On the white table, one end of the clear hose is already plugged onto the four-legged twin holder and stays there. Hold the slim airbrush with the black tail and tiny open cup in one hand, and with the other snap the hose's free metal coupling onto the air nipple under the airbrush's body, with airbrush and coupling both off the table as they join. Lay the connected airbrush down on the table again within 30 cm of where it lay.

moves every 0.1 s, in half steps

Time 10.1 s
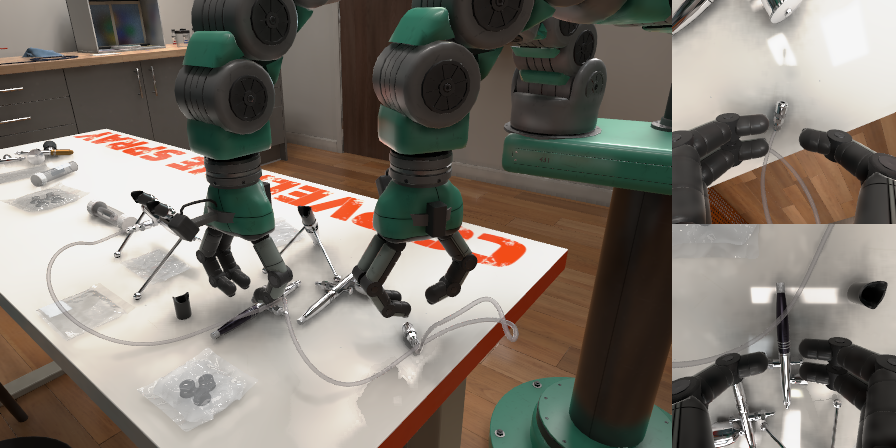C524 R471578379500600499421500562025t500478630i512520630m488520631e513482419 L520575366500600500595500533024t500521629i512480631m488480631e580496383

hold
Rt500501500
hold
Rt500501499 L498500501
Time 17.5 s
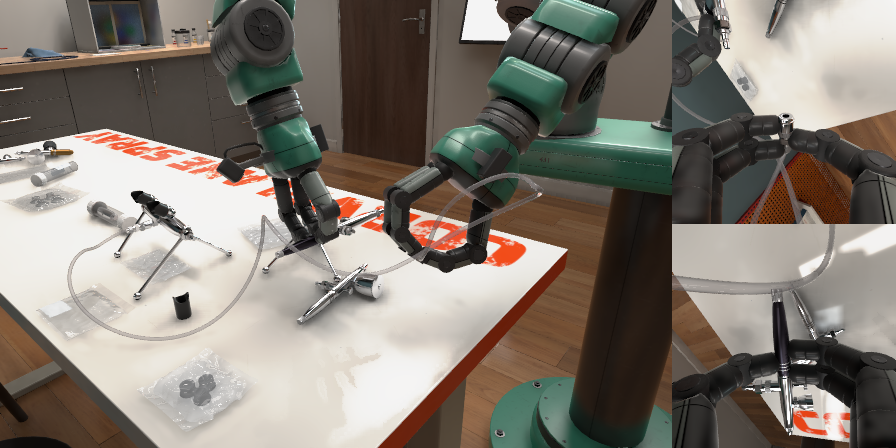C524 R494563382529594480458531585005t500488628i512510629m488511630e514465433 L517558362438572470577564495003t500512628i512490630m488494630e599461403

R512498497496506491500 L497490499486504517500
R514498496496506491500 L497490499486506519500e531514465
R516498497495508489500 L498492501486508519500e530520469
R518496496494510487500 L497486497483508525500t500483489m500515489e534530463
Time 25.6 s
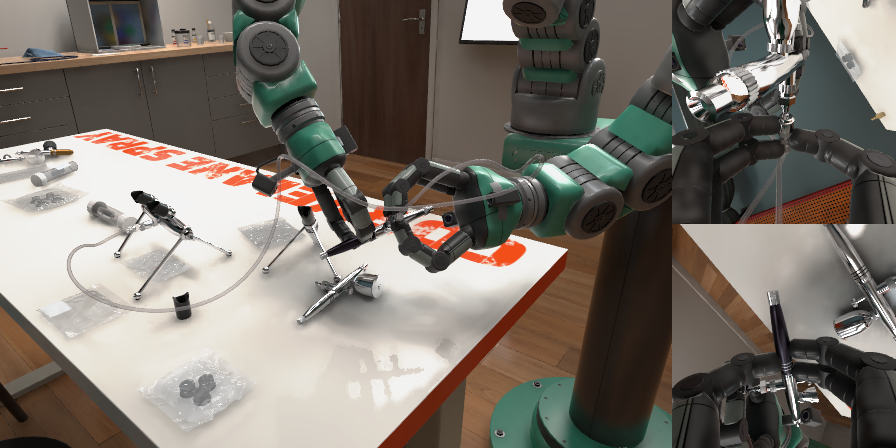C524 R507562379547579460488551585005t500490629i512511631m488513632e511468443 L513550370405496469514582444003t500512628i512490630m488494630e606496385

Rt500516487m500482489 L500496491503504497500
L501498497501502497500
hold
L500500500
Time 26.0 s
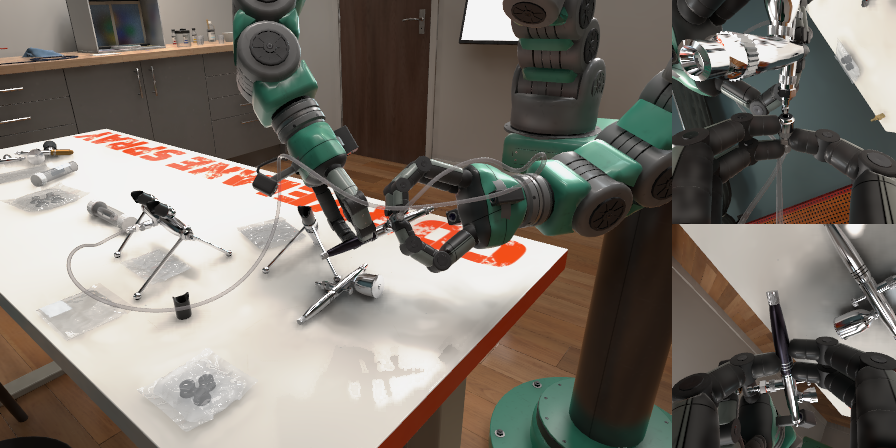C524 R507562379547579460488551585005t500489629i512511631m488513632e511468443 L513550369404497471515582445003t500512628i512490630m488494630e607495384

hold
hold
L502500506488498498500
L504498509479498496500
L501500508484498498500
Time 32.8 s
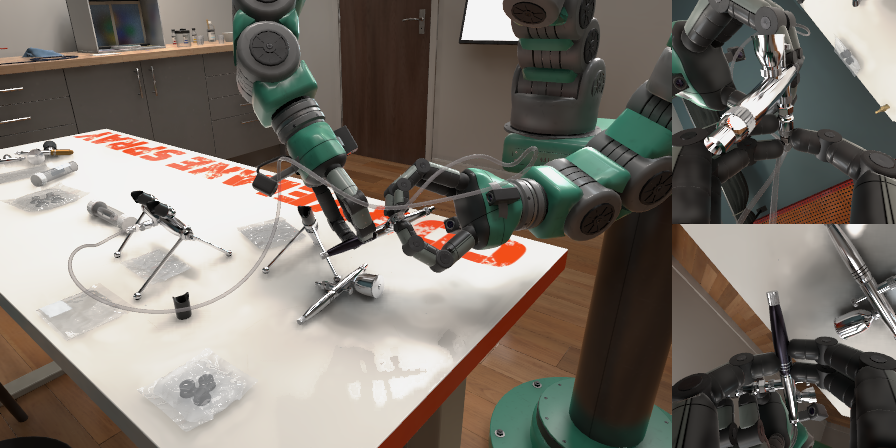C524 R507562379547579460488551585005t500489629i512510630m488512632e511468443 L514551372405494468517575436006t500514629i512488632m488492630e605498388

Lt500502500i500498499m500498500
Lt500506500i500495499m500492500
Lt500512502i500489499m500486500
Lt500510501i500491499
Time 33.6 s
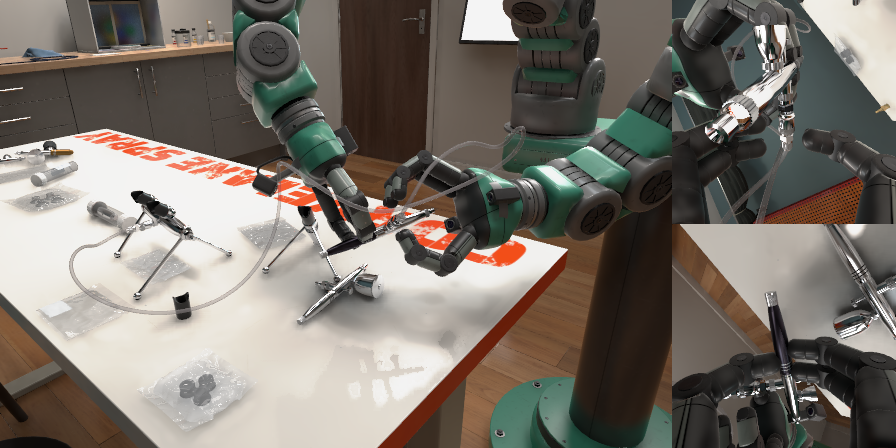C524 R507562379547579460488551585005t500489628i512510630m488513632e511468443 L514551372405494468517575436029t500524629i512478630m488478630e605498388

L513500505
R497498499 L528502510
R488498492 L541500515
R478500485503500501500 L551496521
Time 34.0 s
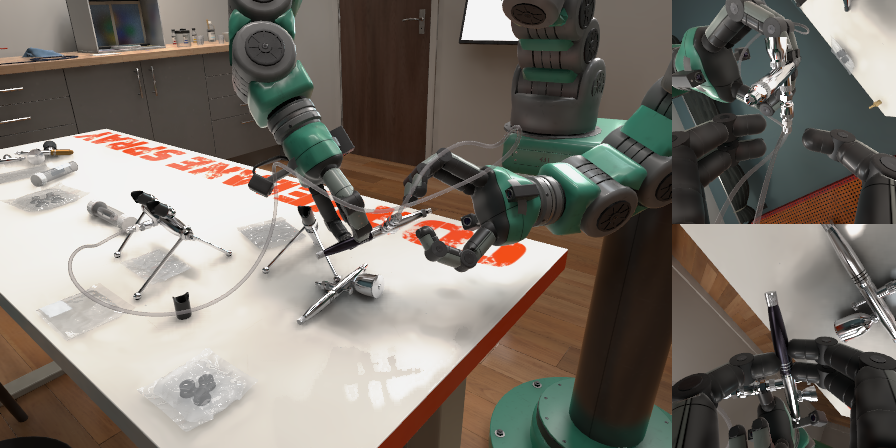C524 R506561378547579460488551585005t500489628i512510630m488513632e510469442 L521551375405494468517575436029t500524629i512478630m488478630e608497387

R479502481507502506500 L551486521
R486506478513506510500 L547478523
R496512480519506514500 L538466523
R502514480524506516500 L532456523
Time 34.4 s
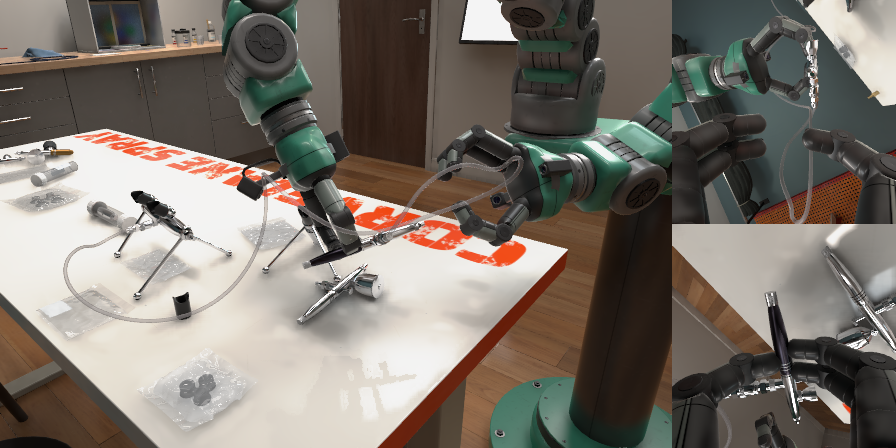C524 R503563374539586468487539591005t500489628i512510630m488513632e512469435 L531545379406494468517575436029t500524630i512478630m488478630e614491388

R505512481525508517500 L524460520
R507514482526508519500 L517472514
R510514483526508519500 L508484508
R512514482526508519500
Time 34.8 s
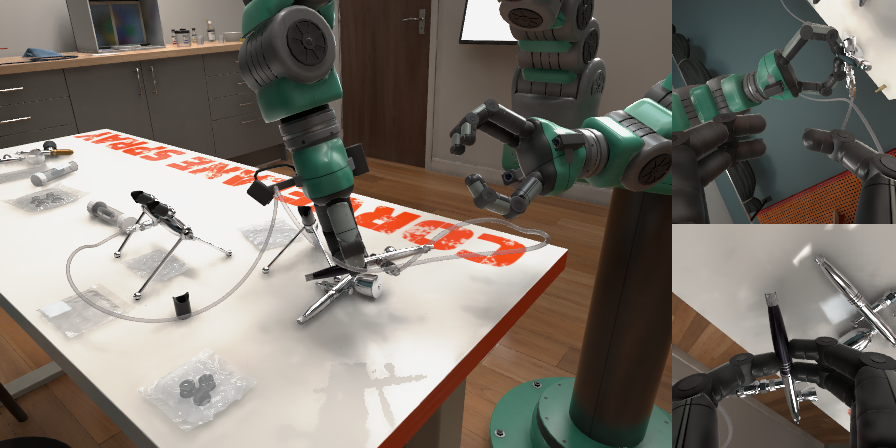C524 R504567370526595484489519598005t500489628i512510630m488513632e521467423 L534539382405494468517575436029t500524630i512478630m488478630e617485390

R510516483526508519500m500484492 L501500502
R511518484525506517500
R508524488522506515500
R503532488516506513500
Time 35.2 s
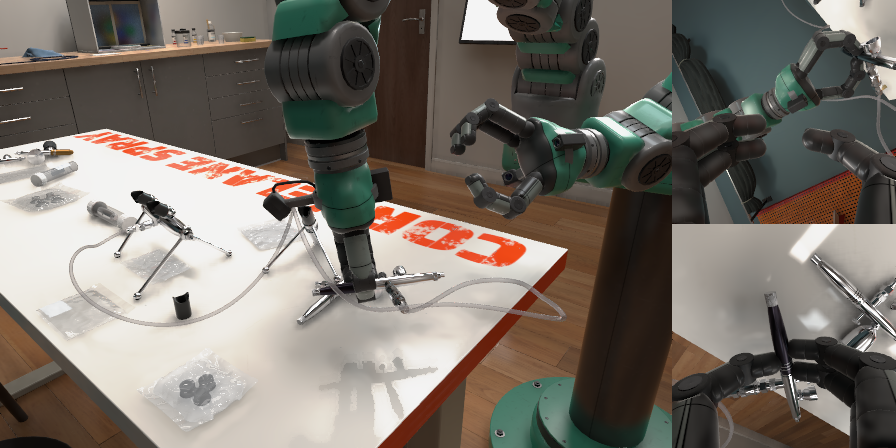C524 R506572367514599501492500600005t500489628i512510630m488513632e529471411 L534540382405494468517575436029t500524630i512478630m488478630e617485390

R502542490512504508500
R503550497509502505500
R502544499
R502532499
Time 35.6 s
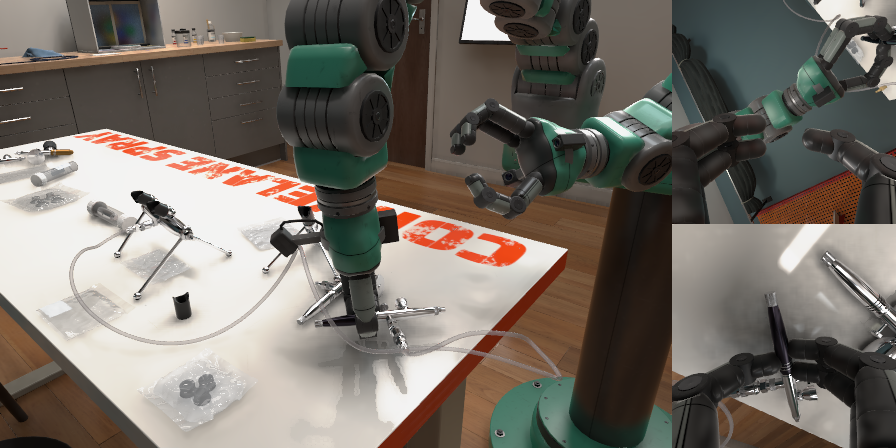C524 R506581367511599506494494600005t500489629i512510630m488513632e531479406 L534540382405494468517575436029t500524630i512478630m488478630e617485390

R500522500
R500518500
R500516500
R500516500
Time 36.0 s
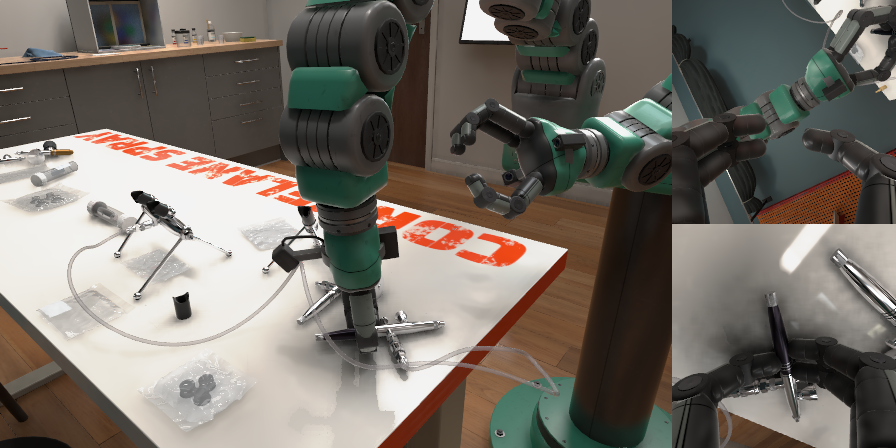C524 R506585366510599506494495600005t500489628i512510630m488513632e530482405 L534540382405494468517575436029t500524630i512478630m488478630e617485390

hold
R501504502
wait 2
Rt500510494i500491495m500492497
Rt500501500i500499500m500499500
Rt500499500i500501500m500501500
Rt500498500i500501500m500501500
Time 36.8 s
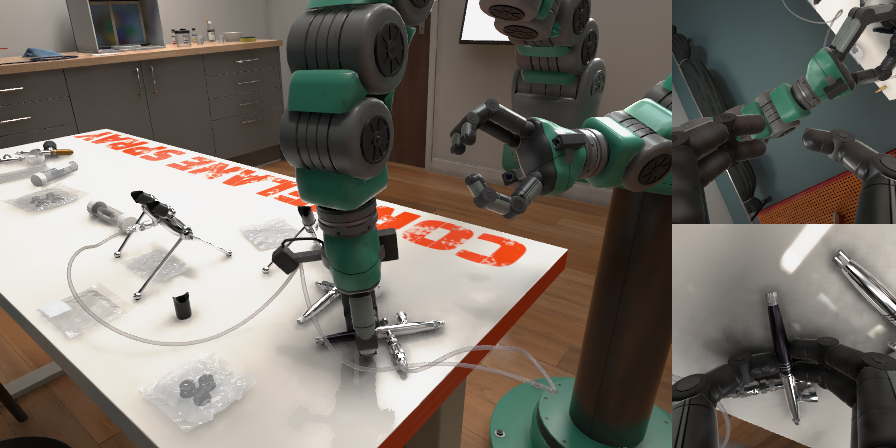C524 R506586366510599506494495600008t500487629i512512630m488514633e530482405 L534540382405494468517575436029t500524630i512478630m488478630e617485390

Rt500498500i500502500m500502500
Rt500498500i500503500m500502500
Rt500491500i500510500m500509499
Rt500490501i500511501m500509499
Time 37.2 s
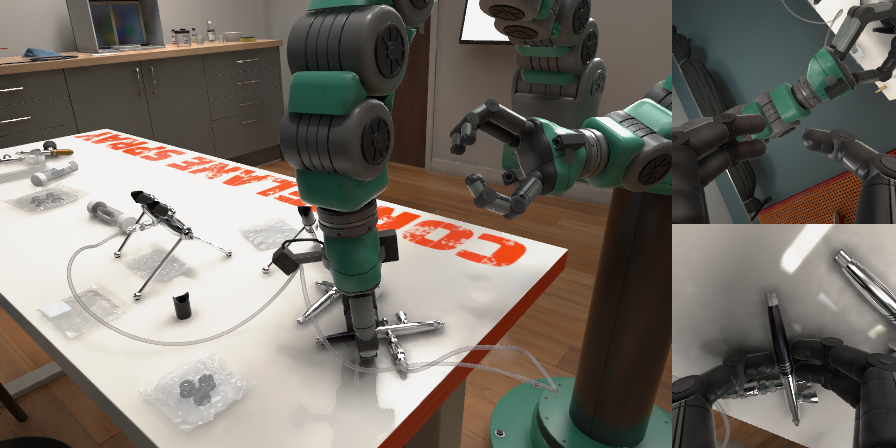C524 R506586366510599506494495600018t500482628i512516629m488518632e530482405 L534540382405494468517575436029t500524630i512478630m488478630e617485390

Ri500511501m500509499
Rt500494501i500508501m500502499
Rt500496501i500506501m500499499
Rt500497502m500497500
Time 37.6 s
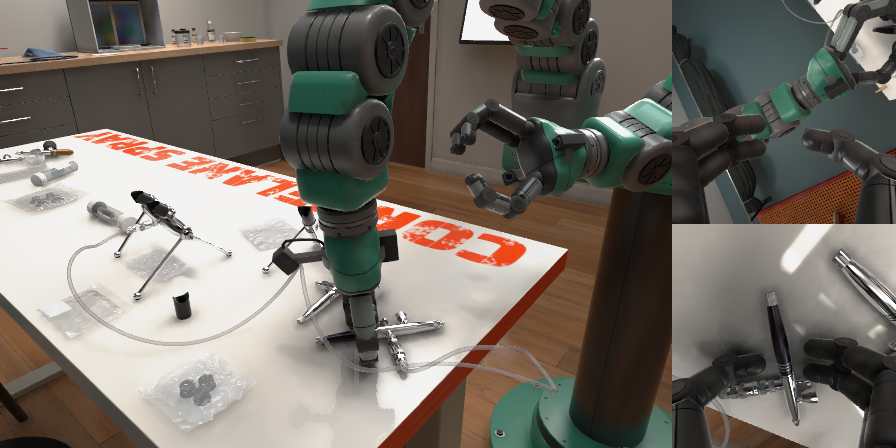C524 R506586366510599506494495600030t500476628i512524630m488523631e530482405 L534540382405494468517575436029t500524630i512478630m488478630e617485390

R501494502t500500502i500501501
R501478502t500503500m500499499
R497456503t500508497i500495498m500496498
R493436509t500512495i500491497m500493497
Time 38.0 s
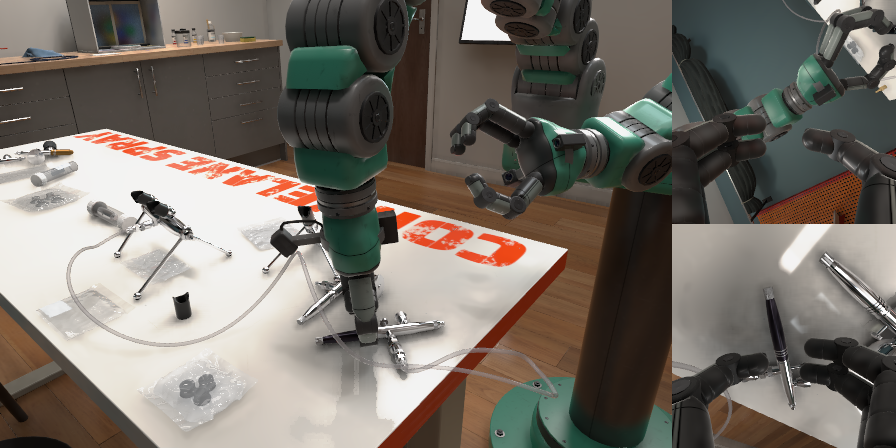C524 R506579367510599506494495600024t500480628i512523630m488519629e531479406 L534540382405494468517575436029t500524630i512478630m488478630e617485390

R488430518t500499501i500496500m500500501
R485432526t500499501i500499500m500499500
R481434532t500494503i500502502m500504502
R476436539
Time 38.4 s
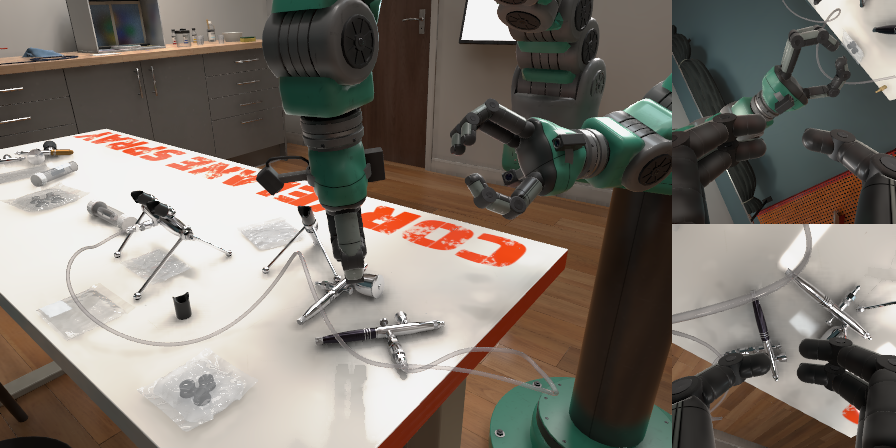C524 R502564374510599505494495600022t500480629i512520630m488519630e531467412 L534540382405494468517575436029t500524630i512478630m488478630e617485390

R473436544
R473440544
R473438542
R471438543
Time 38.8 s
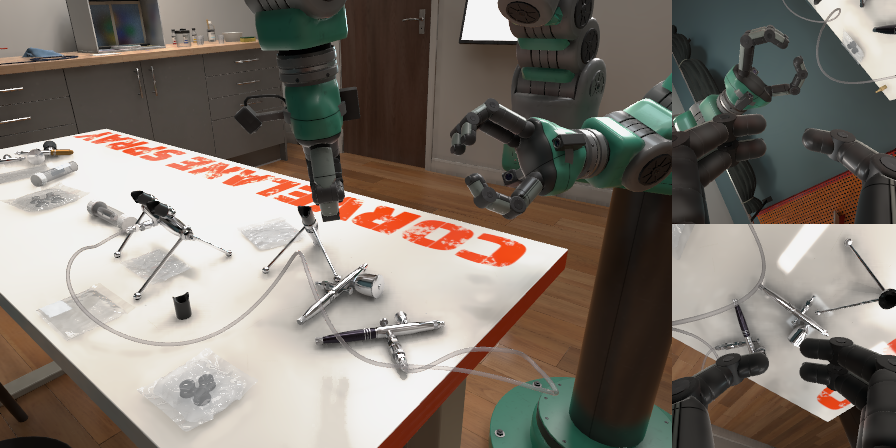C524 R496550383510599505494495600025t500479629i512521631m488520631e529457421 L534540382405494468517575436029t500524630i512478630m488478630e617485390

R476444539
R480458530
R488476518
R495492509
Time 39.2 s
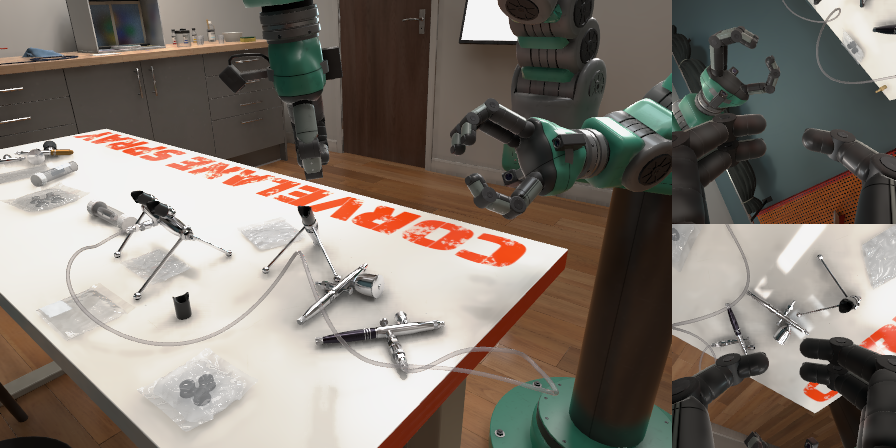C524 R493542389510599505494495600025t500479629i512521631m488520631e528451427 L534540382405494468517575436029t500524630i512478630m488478630e617485390

hold
hold
hold
hold
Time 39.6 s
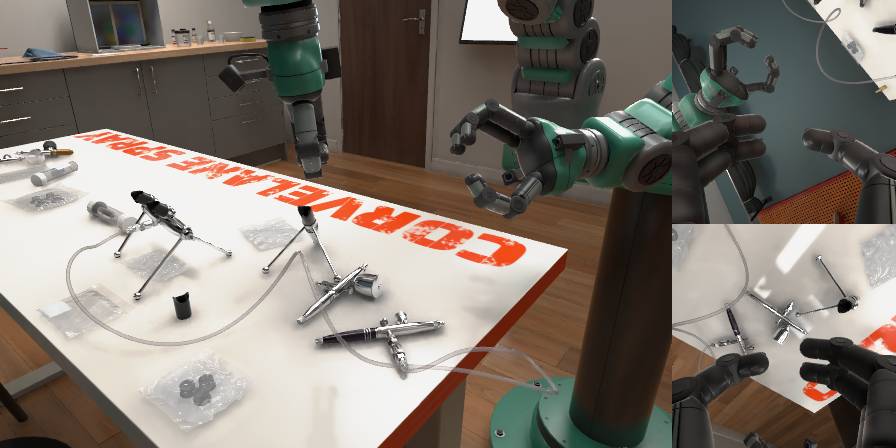C524 R493543389510599506494495600025t500479629i512521631m488520631e528451427 L534540382405494468517575436029t500524630i512478630m488478630e617485390

hold
hold
hold
hold
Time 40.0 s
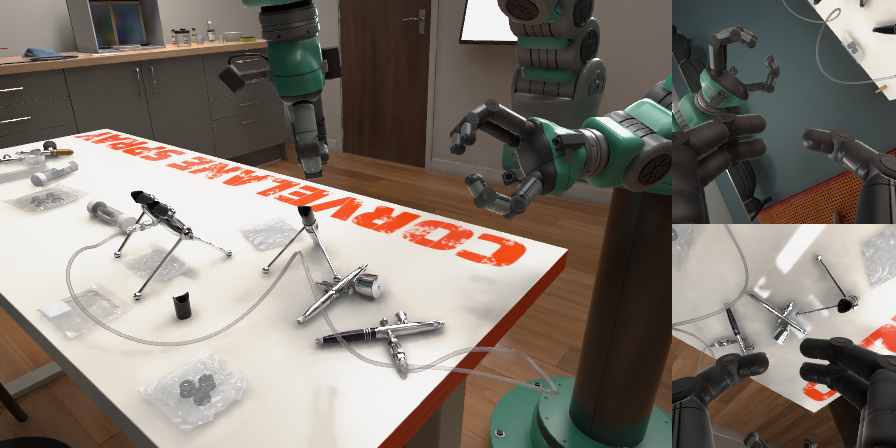C524 R493543389510599506494495600025t500479629i512521631m488520631e528451427 L534540382405494468517575436029t500524630i512478630m488478630e617485390

done
